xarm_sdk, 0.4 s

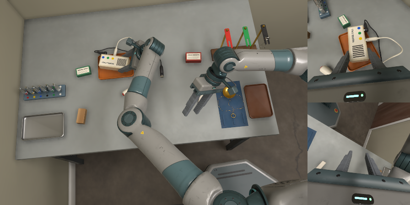R 445 256 183, -39 47 -79, -16 81 57, 49. L 775 516 35, 21 61 -77, 95 -33 0, 64. Camera 169 385 1227, 31 1 -95, -16 -99 -6
right.set_servo_cartesian([444.7, 255.6, 183.3, 144.3, -14.0, -159.0])
right.set_gripper_position(327)
left.set_servo_cartesian([774.7, 515.6, 34.8, -179.9, -40.0, 70.9])
left.set_gripper_position(423)

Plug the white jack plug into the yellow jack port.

right.set_servo_cartesian([444.7, 255.4, 183.5, 144.3, -14.0, -159.0])
left.set_servo_cartesian([773.4, 515.2, 25.9, -179.7, -40.6, 70.8])
left.set_gripper_position(357)
